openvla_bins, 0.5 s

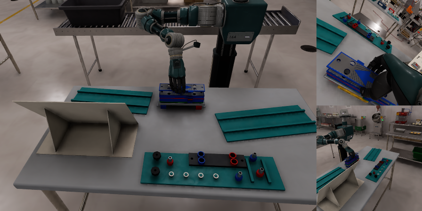R 117 -90 1052, 16 74 65, -5 66 -75, 51, tips 16 13 124, 21 78 125, 4 78 125, -13 78 121, -28 74 110. Base. Camera 751, -4 -75 -66

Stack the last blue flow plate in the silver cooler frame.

129 138 137 127 128 127 96 127 126 129 128 129 128 128 128 128 128 128 128 128 128 128 128 128 128
